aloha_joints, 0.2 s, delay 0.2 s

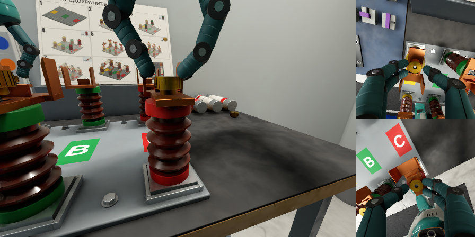R joints 119 64 -63 135 -69 93 47, 326 -104 154, 2 0 -100, -59 -80 -1, 26, tips 0 -22 145, 12 21 146, -12 21 146. L joints 124 48 -82 64 -76 95 -50, 621 136 153, -1 -1 -100, -6 -100 1, 29, tips 0 23 146, 12 -22 146, -12 -23 147. Torso joints 392. Base. Camera 180 -43 142, 85 -44 -30, -46 -89 0
[2.164, 0.838, -1.435, 1.113, -1.324, 1.652, -0.876, 0.23, 0.000, 0.023, 0.146, 0.012, -0.022, 0.146, -0.012, -0.023, 0.147, 2.084, 1.109, -1.091, 2.357, -1.196, 1.632, 0.818, 0.20, 0.000, -0.022, 0.145, 0.012, 0.021, 0.146, -0.012, 0.021, 0.146, 0.392, 0.000, 0.000, 0.000]

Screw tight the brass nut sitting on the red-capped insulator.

[2.162, 0.837, -1.435, 1.112, -1.324, 1.651, -0.876, 0.23, 0.000, 0.023, 0.145, 0.012, -0.022, 0.147, -0.012, -0.022, 0.147, 2.021, 1.083, -1.031, 2.363, -1.220, 1.678, 0.227, 0.13, 0.000, -0.016, 0.145, 0.012, 0.016, 0.147, -0.012, 0.016, 0.147, 0.392, 0.000, 0.000, 0.000]
